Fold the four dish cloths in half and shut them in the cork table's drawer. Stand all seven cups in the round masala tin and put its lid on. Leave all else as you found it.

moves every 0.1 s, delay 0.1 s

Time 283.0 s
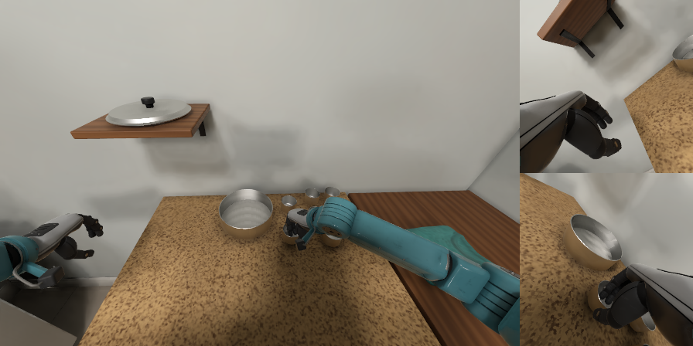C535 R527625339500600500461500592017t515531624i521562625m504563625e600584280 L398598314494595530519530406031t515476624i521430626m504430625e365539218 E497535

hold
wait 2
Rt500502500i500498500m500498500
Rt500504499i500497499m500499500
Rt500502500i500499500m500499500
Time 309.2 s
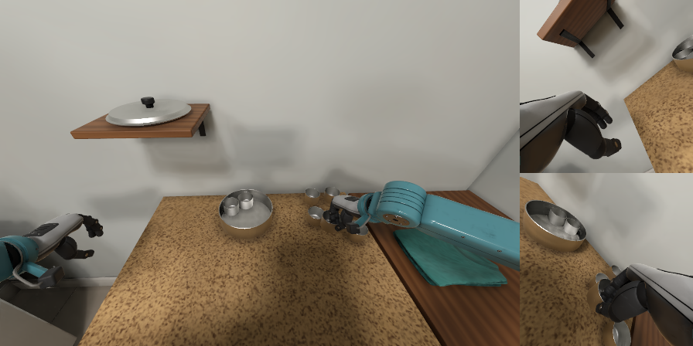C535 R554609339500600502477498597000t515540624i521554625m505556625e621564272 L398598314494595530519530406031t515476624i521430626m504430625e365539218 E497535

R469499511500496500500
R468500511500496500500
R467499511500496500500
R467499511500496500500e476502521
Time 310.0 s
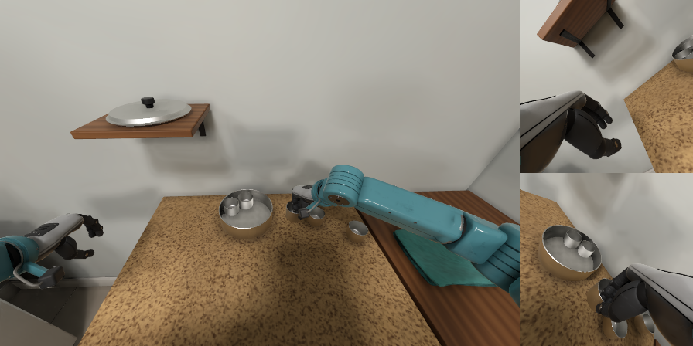C535 R528608348500600501466499594000t515540624i521554625m505556625e601569289 L398598314494595530519530406031t515476624i521430626m504430625e365539218 E497535

R468500511501496500500
R468499511500496500500
R468499511500496500500
R467499511500496500500
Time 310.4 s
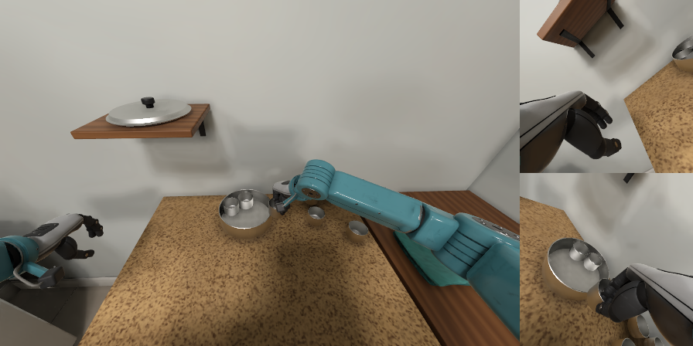C535 R514608352500600502460499592000t515540624i521554625m505556625e588569296 L398598314494595530519530406031t515476624i521430626m504430625e365539218 E497535

R468500511500496500500
R470500510500496500500e473495509
R473500509501497500500e475495508
R478501507501498500500e479497505
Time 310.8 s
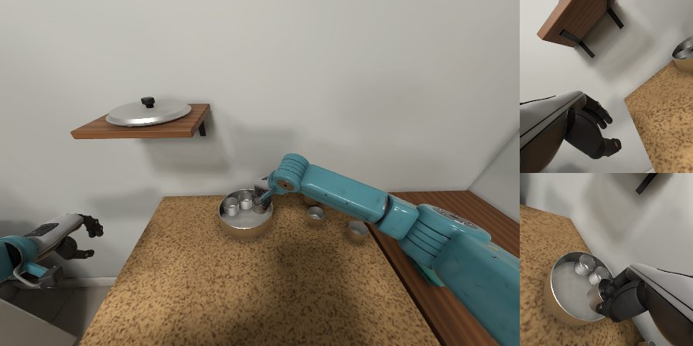C535 R500608356501600501455499589000t515540624i521554625m505556625e576568300 L398598314494595530519530406031t515476624i521430626m504430625e365539218 E497535

R482503506
R486504505
R489505504
R493509502
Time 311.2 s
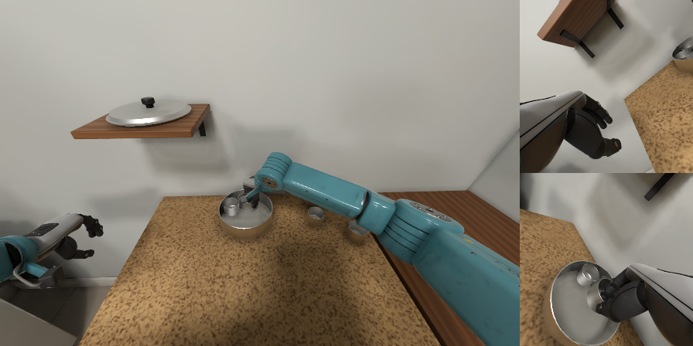C535 R492609359501600502453499588000t515540624i521554625m505556625e567567301 L398598314494595530519530406031t515476624i521430626m504430625e365539218 E497535

R498514500
R500516500
R501516500
R500516500
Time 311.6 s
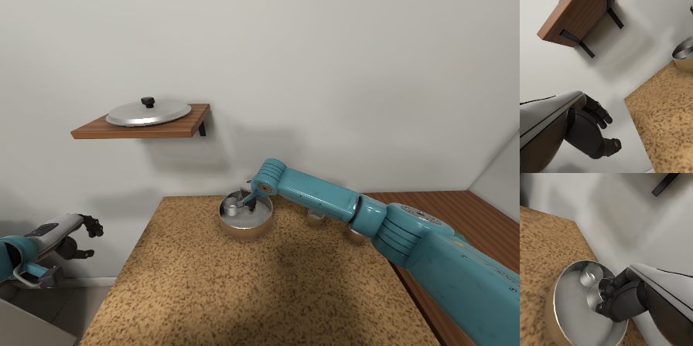C535 R490614359501600502453499588000t515540624i521554625m505556625e565570301 L398598314494595530519530406031t515476624i521430626m504430625e365539218 E497535

R500516500
R500516500
R501515500
R500509500
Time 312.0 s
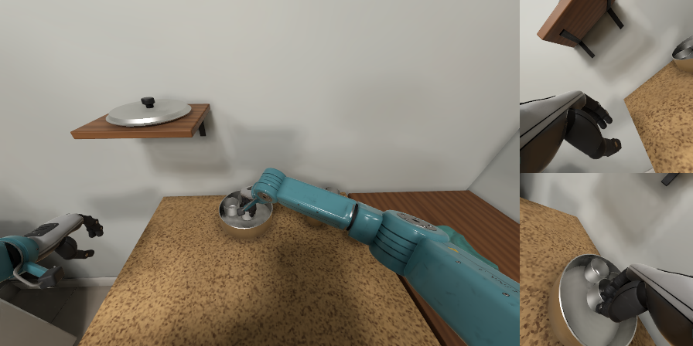C535 R490621359501600502453499588000t515540624i521554625m505556625e565573299 L398598314494595530519530406031t515476624i521430626m504430625e365539218 E497535

hold
hold
hold
Rt502512496i500493498m500495498
hold
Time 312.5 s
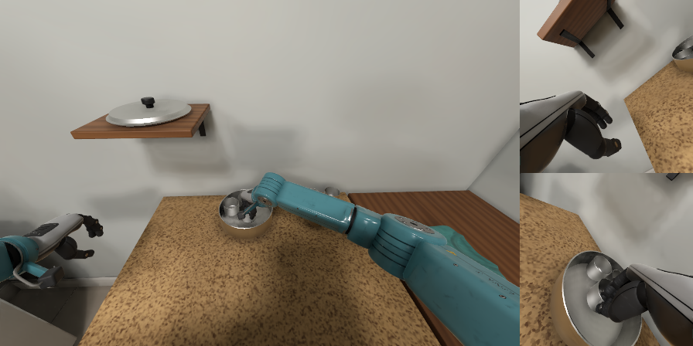C535 R490623359501600502453499588000t515540624i521554625m505556625e564574299 L398598314494595530519530406031t515476624i521430626m504430625e365539218 E497535

hold
hold
hold
R498501503
R496502505
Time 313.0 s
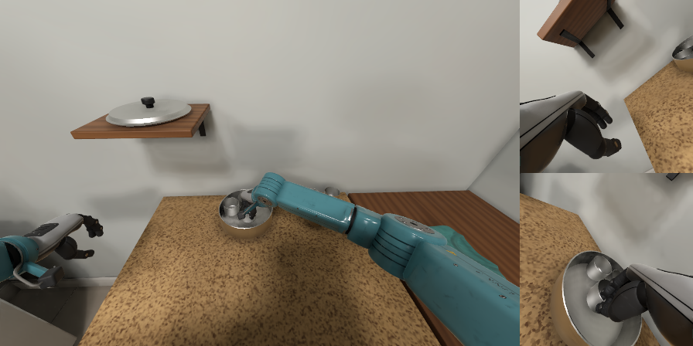C535 R490623360501600502453499588000t516540624i522554626m504556625e564574299 L398598314494595530519530406031t515476624i521430626m504430625e365539218 E497535

R495502506
R495502506
R497503504
R498503502
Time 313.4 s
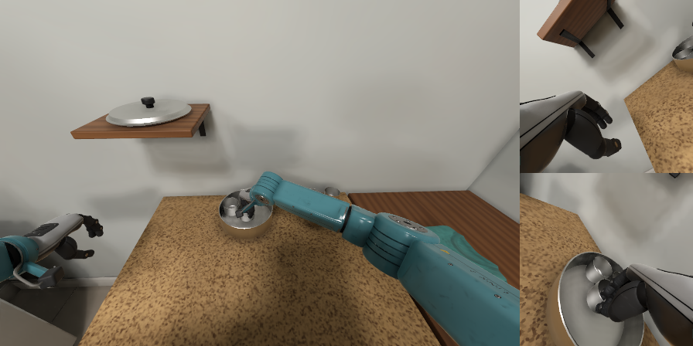C535 R488624362501600502453499588000t516540624i522554626m504556625e560574299 L398598314494595530519530406031t515476624i521430626m504430625e365539218 E497535

hold
hold
hold
Rt500506498i499496499m500497499
Rt500501500i500499500m500499500
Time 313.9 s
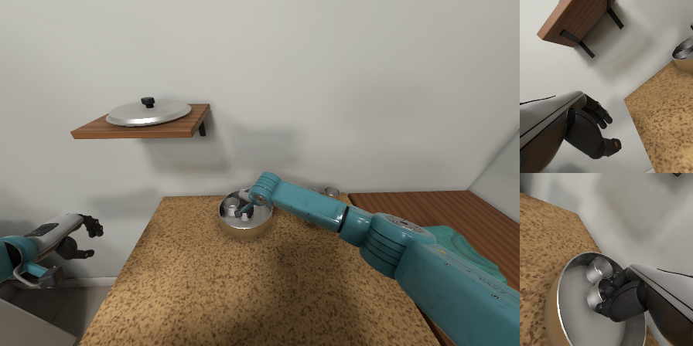C535 R488625362501600502453499588000t516540624i522554626m504556625e560574299 L398598314494595530519530406031t515476624i521430626m504430625e365539218 E497535

Rt500499500i500501500m500501500
Rt500499500i500502500m500502500
Rt500498500i500503500m500503500
Rt500498500i500503500m500503500
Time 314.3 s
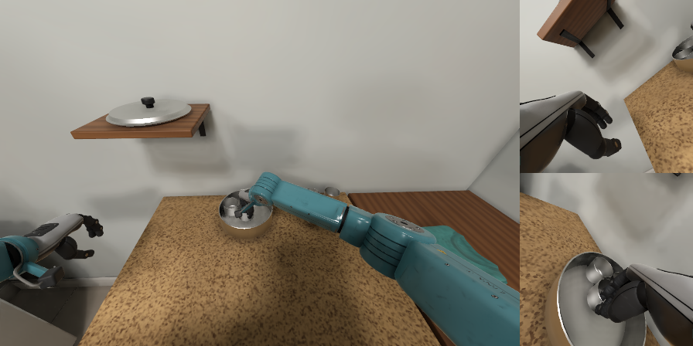C535 R488625362501600502453499588003t515538625i522555626m504557625e560574299 L398598314494595530519530406031t515476624i521430626m504430625e365539218 E497535

Rt500492500i500509500m500508500
Rm500506500
hold
Rt500497500
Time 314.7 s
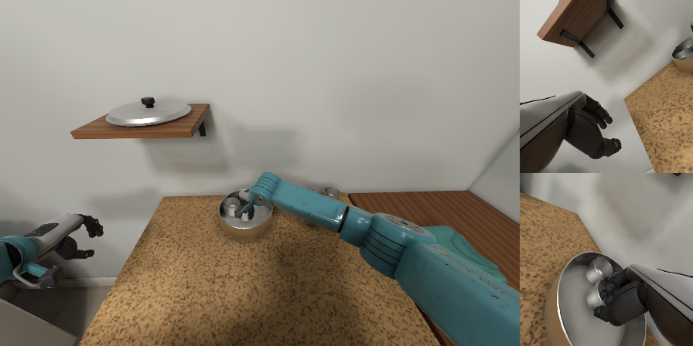C535 R488625362501600502453499588016t515532625i522563626m504564625e560574299 L398598314494595530519530406031t515476624i521430626m504430625e365539218 E497535

hold
hold
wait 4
R500489500
R501479500
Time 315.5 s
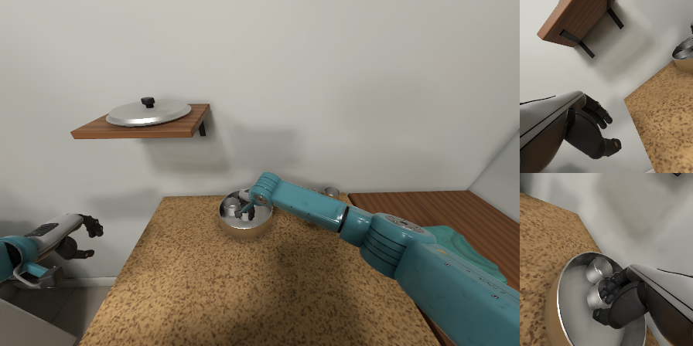C535 R488625362501600502453499588020t515529625i522565626m504565625e560574299 L398598314494595530519530406031t515476624i521430626m504430625e365539218 E497535

R505476500e508487505
R509479500
R517485499499501500500
R526491498500503500500
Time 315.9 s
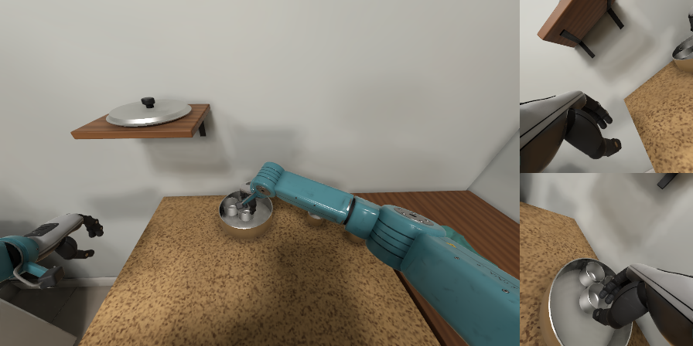C535 R490616362501600502453498588020t515529625i522565626m504565625e563570301 L398598314494595530519530406031t515476624i521430626m504430625e365539218 E497535

R533496497500504500500
R537499497500503501500
R539500497500503501500
R539500497500503500500
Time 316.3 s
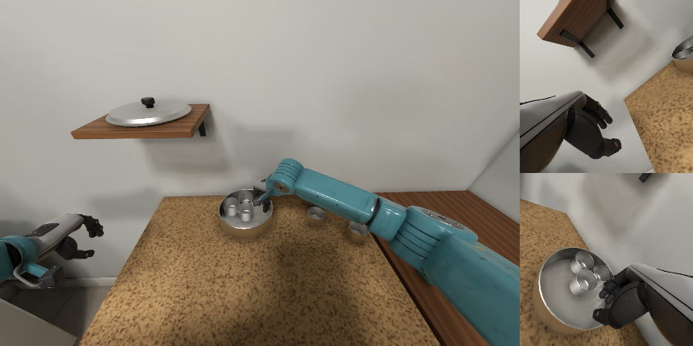C535 R503614361500600502457498590020t515529625i522565626m504565625e575570299 L398598314494595530519530406031t515476624i521430626m504430625e365539218 E497535

R539501496499504500500e532497490
R539500497499504500500
R539499497500503500500
R539500497500503500500
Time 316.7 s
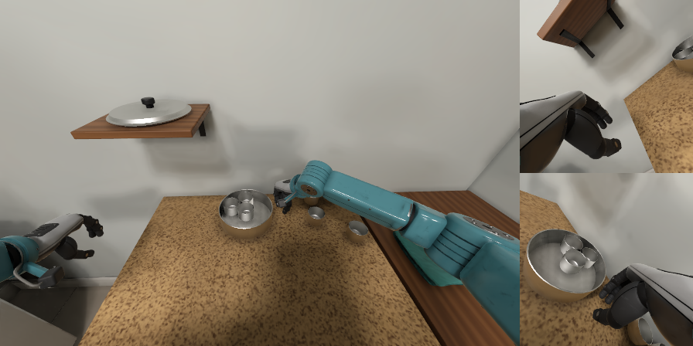C535 R520613360500600502462498592020t515529625i522565626m504565625e589570295 L398598314494595530519530406031t515476624i521430626m504430625e365539218 E497535

R539500497500503500500
R539500497500503500500
R536501497500504500500
R532504497
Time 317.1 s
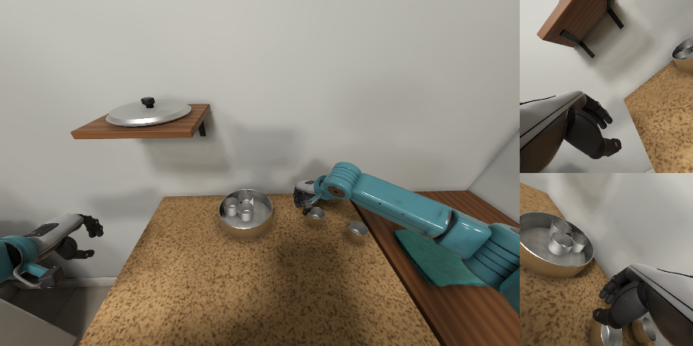C535 R538613359499600502467498594020t515529625i522565626m504565625e604569287 L398598314494595530519530406031t515476624i521430626m504430625e365539218 E497535

R526507498500502500500
R521509499
R516512499
R512512499
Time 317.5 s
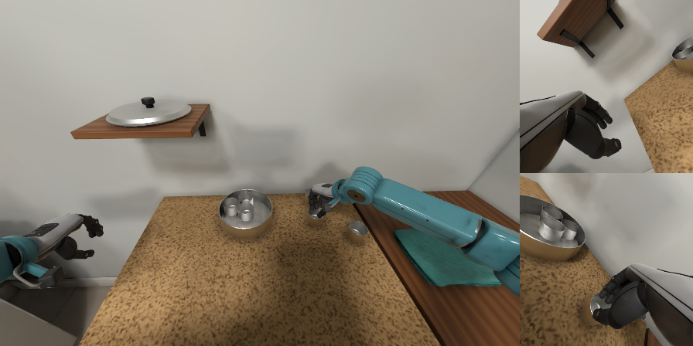C535 R548616358499600502469497595020t515529625i522565626m504565625e608569283 L398598314494595530519530406031t515476624i521430626m504430625e365539218 E497535

R507509499
hold
hold
hold
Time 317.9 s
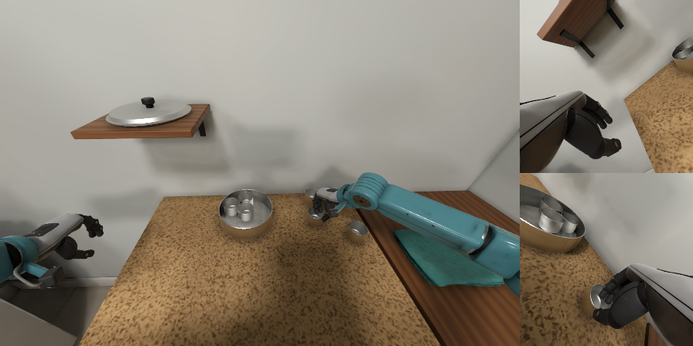C535 R551620358499600502469498595020t515529625i522565626m504565625e610570281 L398598314494595530519530406031t515476624i521430626m504430625e365539218 E497535

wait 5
R500506500
R501512500e500501500
R501516499
R501514499
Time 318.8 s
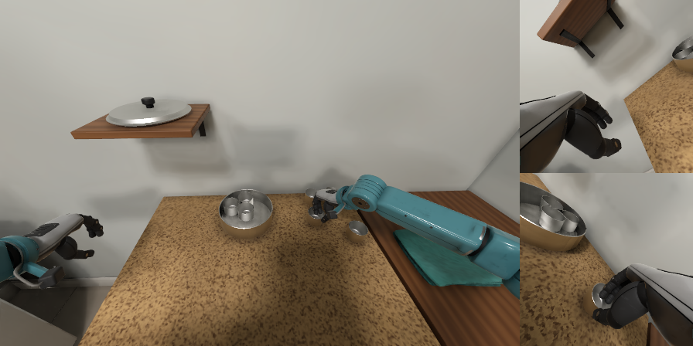C535 R551622358499600502469498595020t515529625i522565626m504565625e610570281 L398598314494595530519530406031t515476624i521430626m504430625e365539218 E497535

R500509499
hold
hold
Rt500504500i500495500m500497500
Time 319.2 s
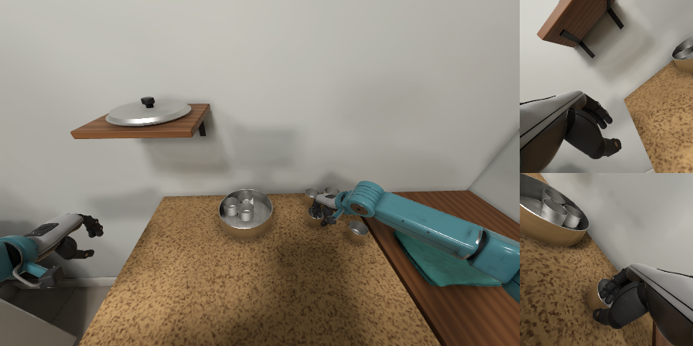C535 R552626358499600502469498595020t515529625i522565626m504565625e610572281 L398598314494595530519530406031t515476624i521430626m504430625e365539218 E497535

Rt500506500i500493500m500495500
Ri500493500m500495500
Rt500505500i500492499m500494500
Rt500505500i500492499m500494500
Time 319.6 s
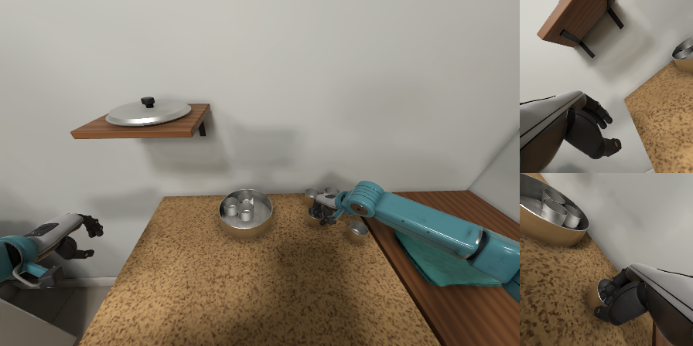C535 R552626358499600502469498595010t515534625i522558626m504560626e610572281 L398598314494595530519530406031t515476624i521430626m504430625e365539218 E497535

Rt500505500i500493500m500494500
Rt500505500m500494500
Rt500503499i499498499m500499499
Rt500508497i499495497m500498498
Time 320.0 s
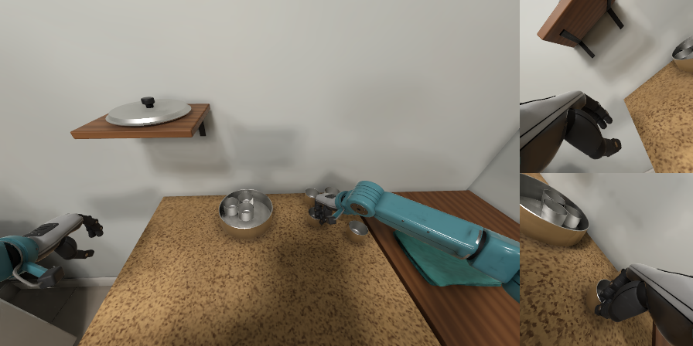C535 R552626358499600503469497595001t515537625i522552626m504554626e610572281 L398598314494595530519530406031t515476624i521430626m504430625e365539218 E497535

Rt501513495i499493496m500497497
Rt501514495i499492497m500496498
Rm500495498
Ri499491497
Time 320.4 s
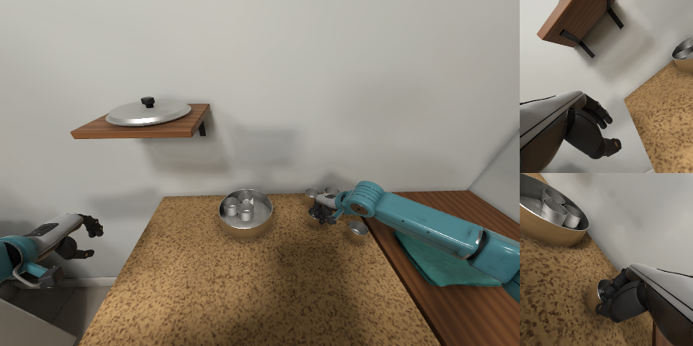C535 R552626358499600502469498595000t515539624i521552625m504555625e610572281 L398598314494595530519530406031t515476624i521430626m504430625e365539218 E497535

hold
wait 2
R500493500
R500485500
R499481500
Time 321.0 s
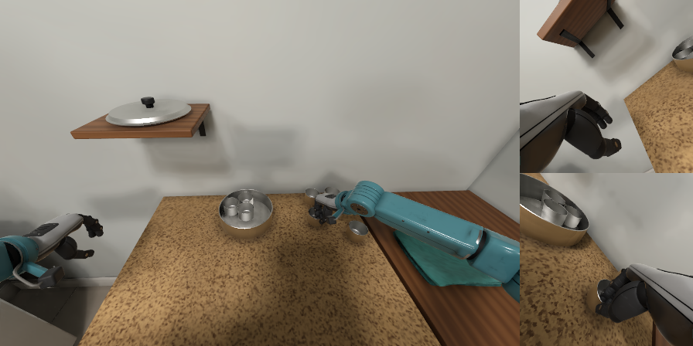C535 R552625358499600502469498595000t515539624i521552625m504555625e610571281 L398598314494595530519530406031t515476624i521430626m504430625e365539218 E497535

R498482500
R497481500
R495481500
R491482500
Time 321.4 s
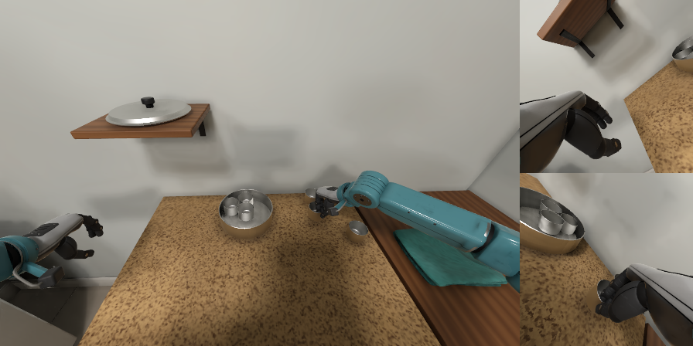C535 R551617358499600503469497595000t515539624i521552625m504555625e610568282 L398598314494595530519530406031t515476624i521430626m504430625e365539218 E497535

R487484500
R481488499500497500500
R475492499500495500500
R470497498500493500500
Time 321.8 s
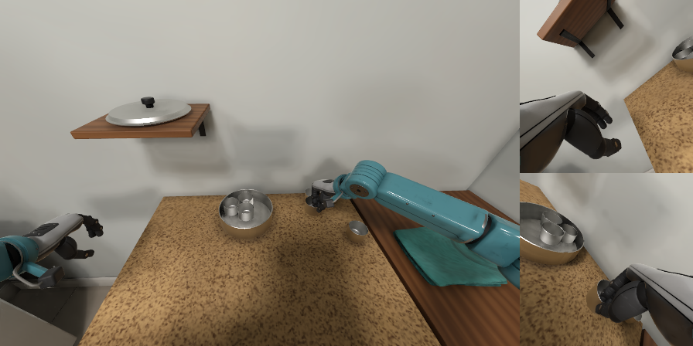C535 R546610358499600502468497595000t515539624i521552625m504555625e608567284 L398598314494595530519530406031t515476624i521430626m504430625e365539218 E497535

R467499498500493500500
R466499498500493501500e482500513
R466499498500494501500
R466500498500494500500
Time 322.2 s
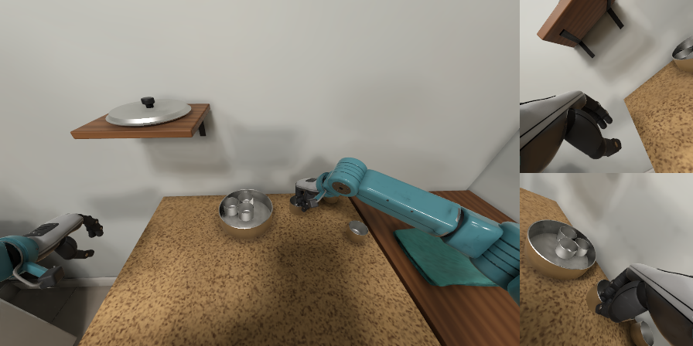C535 R532609357499600502458498591000t515539624i521552625m504555625e601568289 L398598314494595530519530406031t515476624i521430626m504430625e365539218 E497535

R465500498500493500500
R466499499500493500500
R466499499500494501500
R466500498500494501500
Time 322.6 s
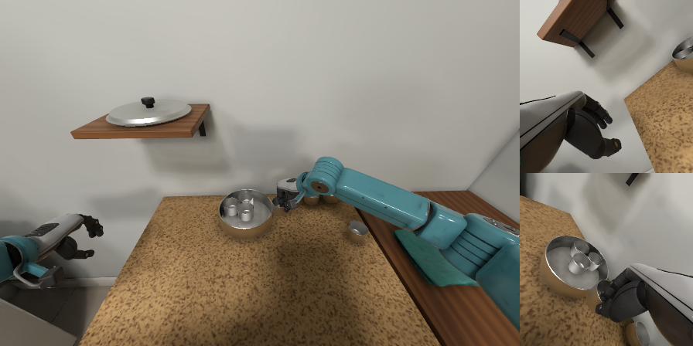C535 R517609356499600502450498587000t515539624i521552625m504555625e592569294 L398598314494595530519530406031t515476624i521430626m504430625e365539218 E497535

R466500498500493500500
R466499498500493500500
R466499498500494501500e475496510
R466499498500494501500
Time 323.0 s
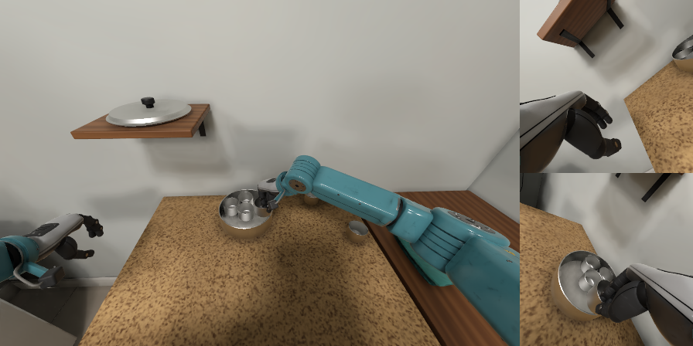C535 R503609355498600501442498581000t515539624i521552625m504555625e581569298 L398598314494595530519530406031t515476624i521430626m504430625e365539218 E497535

R467500498500493500500
R468500498500493500500
R471500499500494500500
R476502499
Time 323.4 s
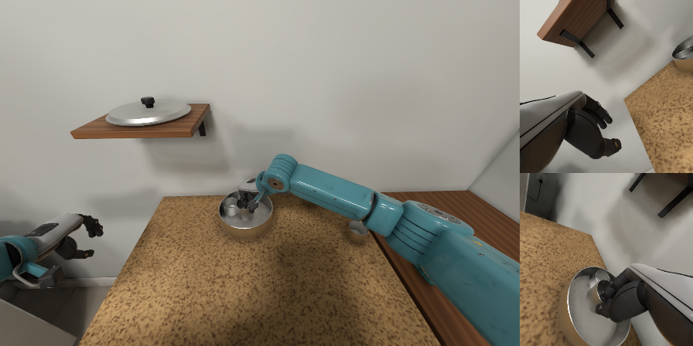C535 R489609354498600501434498575000t515539624i521552625m504555625e570568301 L398598314494595530519530406031t515476624i521430626m504430625e365539218 E497535

R481503499
R485504499
R488504499
R494503500
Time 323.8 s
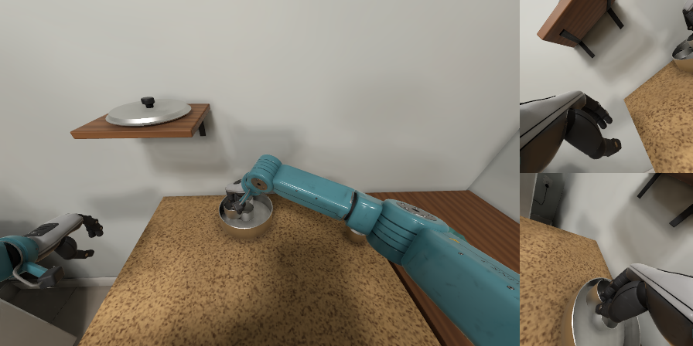C535 R480610353498600501432498573000t515539624i521552625m504555625e562568302 L398598314494595530519530406031t515476624i521430626m504430625e365539218 E497535

R498501500
hold
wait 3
R500500500500499500500
hold
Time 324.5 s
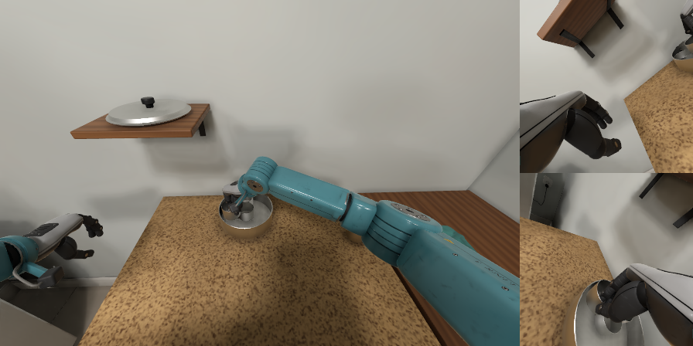C535 R478611353498600501432498574000t515539624i521552625m504555625e560568301 L398598314494595530519530406031t515476624i521430626m504430625e365539218 E497535

hold
R500502500502500502500
R500505500504500504500
R500507499503500504500t500512495m500496498
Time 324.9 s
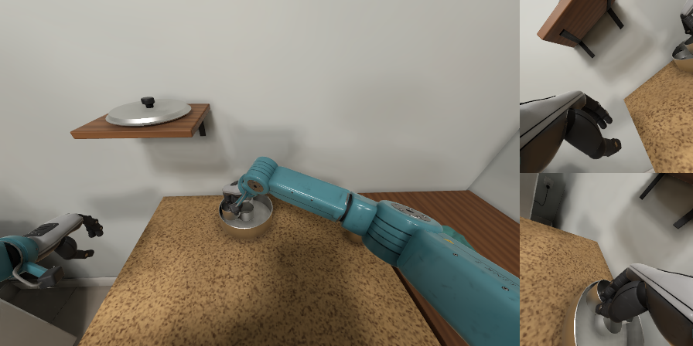C535 R478611353496600503432495573000t515539624i521552625m504555625e562570301 L398598314494595530519530406031t515476624i521430626m504430625e365539218 E497535

R500507499
R500507500
R500508500
R500509500
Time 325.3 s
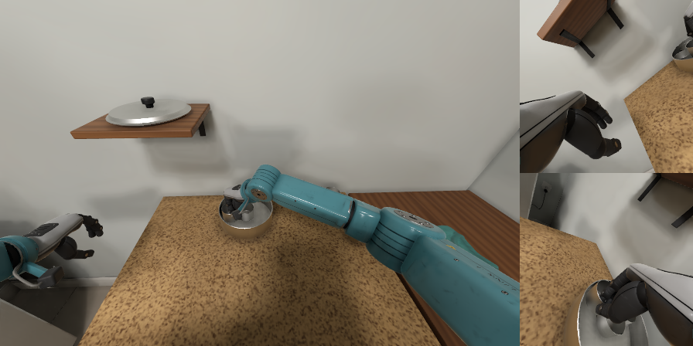C535 R478614353493600504432492573000t515539624i521552625m504555625e563572300 L398598314494595530519530406031t515476624i521430626m504430625e365539218 E497535

R500511500
R500512500
R500512500
R500512500
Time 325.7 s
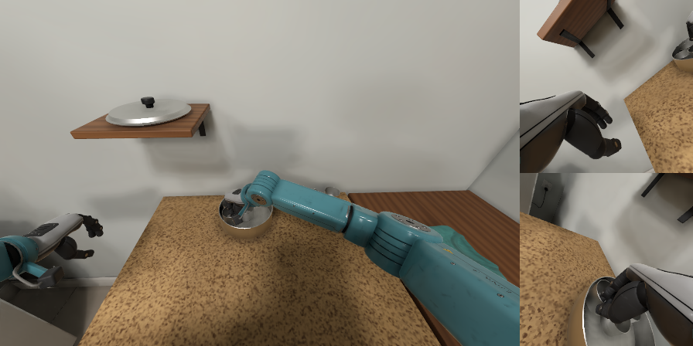C535 R478618353493600504432492573000t515539624i521551625m504555625e562574299 L398598314494595530519530406031t515476624i521430626m504430625e365539218 E497535

R500512500
R499509501
R498505502501500500500
R497503503
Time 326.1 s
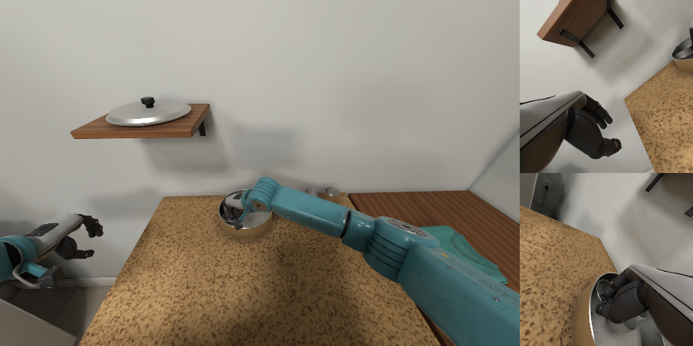C535 R478623353493600504432492573000t515539624i521551625m504555625e562576298 L398598314494595530519530406031t515476624i521430626m504430625e365539218 E497535

R497503503
R498503502
R499502500
R500501500
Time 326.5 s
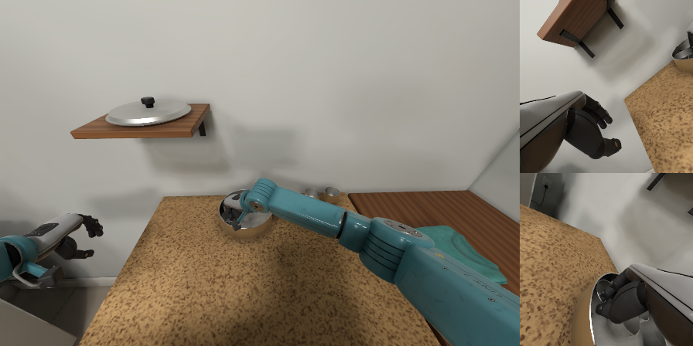C535 R477624354493600505432492573000t515539624i521551625m504555625e560576298 L398598314494595530519530406031t515476624i521430626m504430625e365539218 E497535

R500501500
hold
hold
hold
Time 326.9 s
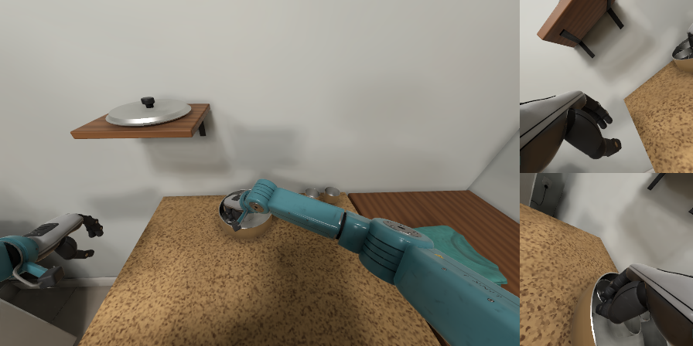C535 R477625354493600505432492573000t515538624i521551625m504555625e560576298 L398598314494595530519530406031t515476624i521430626m504430625e365539218 E497535

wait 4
Rt500510497i500493497m500497499
Rt500504499i500497499m500499500
Rt500499500i500501500m500501500
Rt500499500m500501500
Rt500499500i500502500m500502500
Rt500498500i500503500m500503500
Rt500495500i500507500m500505500
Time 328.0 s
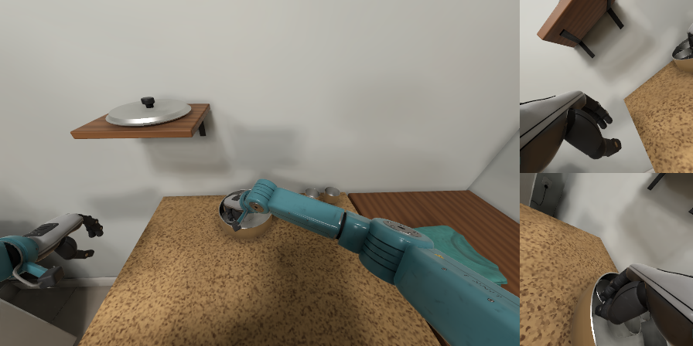C535 R477625354493600505432492573003t515536624i521553625m504556626e560576298 L398598314494595530519530406031t515476624i521430626m504430625e365539218 E497535

Rt500492500i500512500m500508500
Rt501494500i500509500
hold
hold
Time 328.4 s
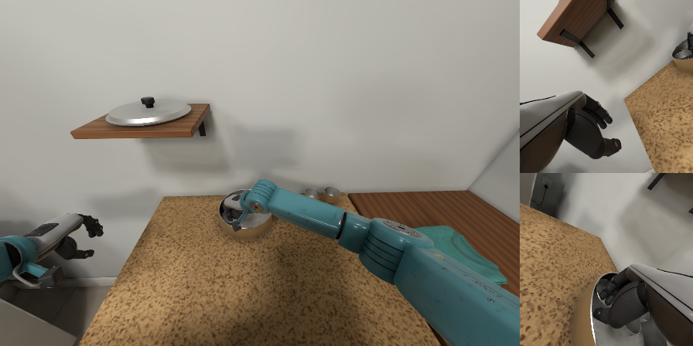C535 R477625354493600505432492573018t515530624i521563625m504564626e560576298 L398598314494595530519530406031t515476624i521430626m504430625e365539218 E497535

hold
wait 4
R500489500e502492504
R501478500
R504475500
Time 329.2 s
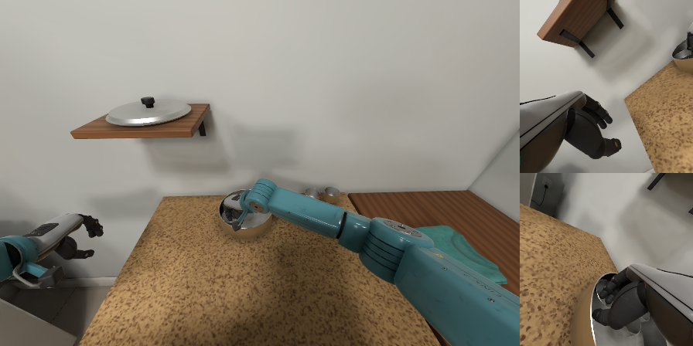C535 R477623354493600505432492573021t515529624i521564625m504565626e560575299 L398598314494595530519530406031t515476624i521430626m504430625e365539218 E497535

R509480498499501500500
R517485497499504500500
R525491497500506499500
R532496496500507499500
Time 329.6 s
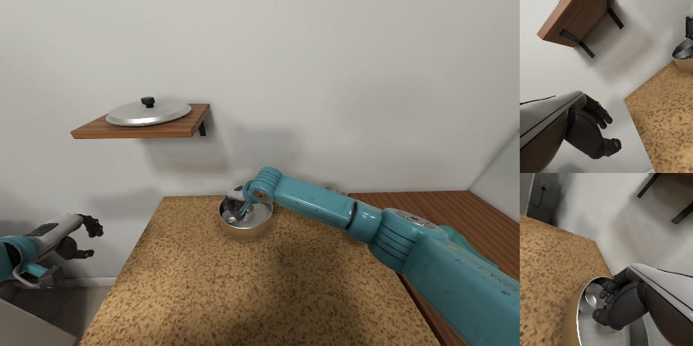C535 R481614353493600505434492574021t515529624i521564625m504565626e565572300 L398598314494595530519530406031t515476624i521430626m504430625e365539218 E497535

R537499495499508500500
R539500495499508500500
R538500495499508499500e532499492
R538501494499508499500e531497491
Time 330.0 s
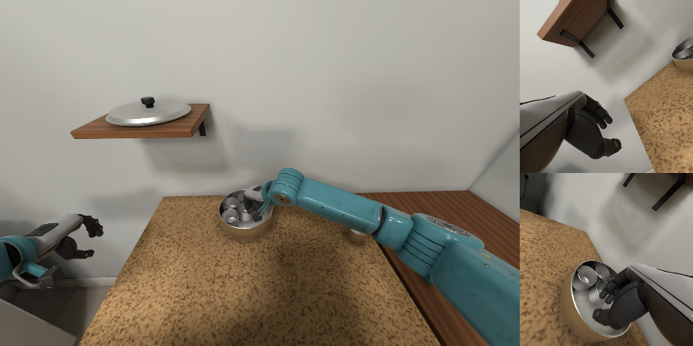C535 R496613352494600505442492581021t515529624i521564625m504565626e578573297 L398598314494595530519530406031t515476624i521430626m504430625e365539218 E497535

R538500495499508499500
R538500495499508499500
R538500495499507500500
R538500495500507500500
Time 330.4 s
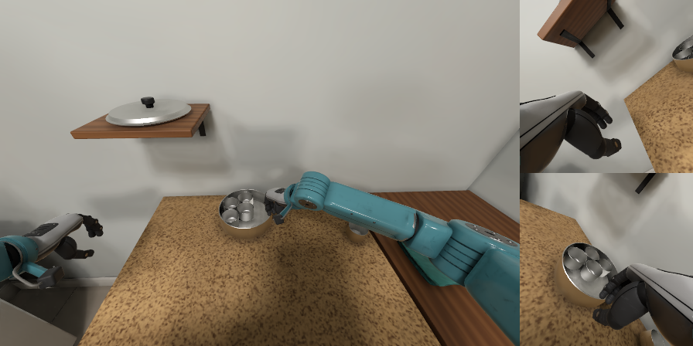C535 R512613350496600505453494588021t515529624i521564625m504565626e591572293 L398598314494595530519530406031t515476624i521430626m504430625e365539218 E497535

R539500494500508499500
R538500495499508499500
R538500495499508499500
R538500495499508500500
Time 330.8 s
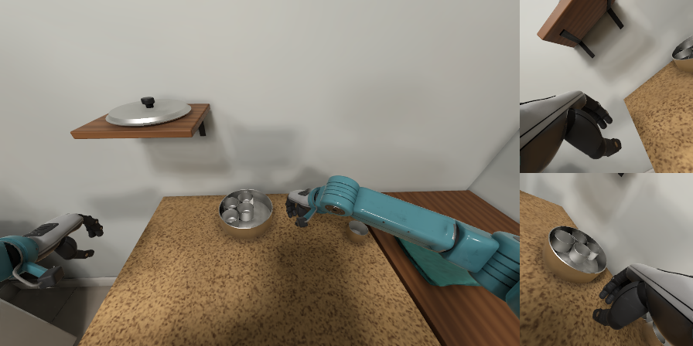C535 R528613348497600505463494593021t515529624i521564625m504565626e603572286 L398598314494595530519530406031t515476624i521430626m504430625e365539218 E497535

R538500494499508500500e524491482
R538500495499508499500e523489482
R538500495499508499500
R538500495499508499500
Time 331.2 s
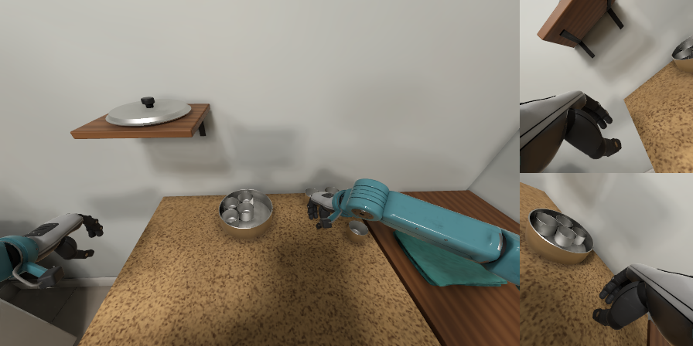C535 R545613346498600504474496596021t515529624i521564625m504565626e613569279 L398598314494595530518530406031t515476624i521430626m504430625e365539218 E497535

R539500495500507499500
R538500495500507500500
R538500494499508500500
R535502495499508499500
